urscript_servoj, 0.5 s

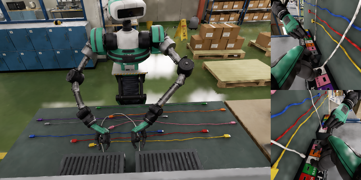R joints 36 37 -46 78 81 -34 -98, 602 -152 64, 71 1 -71, 0 100 1, 12, tips 15 28 124, 15 66 126, 6 44 72, -10 40 66, -21 39 59. L joints 69 33 -97 77 65 -11 -50, 602 43 65, 71 0 -70, 1 100 1, 11, tips 16 -28 124, 15 -65 125, 7 -43 74, -10 -40 66, -21 -39 60. Torso joints 338. Base. Camera 1079 38 795, -81 0 -59, 2 100 -3
servoj([0.6279, 0.6502, -0.8018, 1.3692, 1.4106, -0.5894, -1.7142]) # right
rq_move(223) # right
set_thumb([0.015, 0.028, 0.124]) # right
set_index([0.015, 0.066, 0.126]) # right
set_middle([0.006, 0.044, 0.072]) # right
set_ring([-0.010, 0.040, 0.066]) # right
set_little([-0.021, 0.039, 0.059]) # right
servoj([1.1998, 0.5735, -1.7017, 1.3492, 1.1343, -0.1888, -0.8705]) # left
rq_move(225) # left
set_thumb([0.016, -0.028, 0.124]) # left
set_index([0.015, -0.065, 0.125]) # left
set_middle([0.007, -0.043, 0.074]) # left
set_ring([-0.010, -0.040, 0.066]) # left
set_little([-0.021, -0.039, 0.060]) # left
set_torso([0.338])
set_base([0.000, 0.000, 0.0000])

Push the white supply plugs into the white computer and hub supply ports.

servoj([0.6564, 0.5832, -0.7729, 1.2144, 1.5772, -0.6828, -1.9863]) # right
rq_move(212) # right
set_thumb([0.015, 0.025, 0.125]) # right
set_index([0.015, 0.070, 0.126]) # right
set_middle([0.006, 0.044, 0.074]) # right
set_ring([-0.010, 0.041, 0.066]) # right
set_little([-0.021, 0.039, 0.060]) # right
servoj([1.2001, 0.5727, -1.7026, 1.3476, 1.1360, -0.1880, -0.8716]) # left
set_thumb([0.015, -0.028, 0.124]) # left
set_middle([0.006, -0.043, 0.074]) # left
set_base([0.000, 0.000, -0.0001])
